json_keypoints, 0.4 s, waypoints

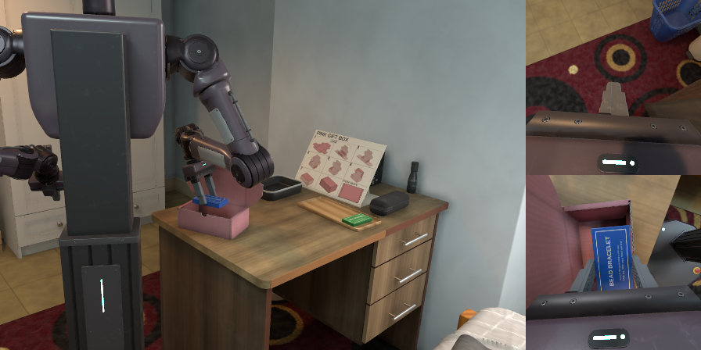R 269 -275 110, -22 -29 -93, -80 60 0, 54. L 389 204 86, 64 0 -77, 0 -100 0, 0. Base. Camera -1108 -139 610, 93 -21 -29, -21 -98 4
{"right": {"points": [295.0, -239.9, 221.7, 298.9, -296.8, 109.8, 239.2, -252.5, 109.9]}, "left": {"points": [312.0, 204.3, 177.9, 388.8, 194.4, 85.6, 388.7, 214.4, 85.6]}, "base": [0.0, 0.0, 0.000]}

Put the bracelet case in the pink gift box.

{"right": {"points": [301.1, -245.1, 206.3, 301.1, -299.2, 94.4, 249.2, -260.7, 94.5]}, "left": {"points": [312.6, 204.4, 177.9, 389.2, 194.6, 85.5, 389.1, 214.8, 85.5]}}
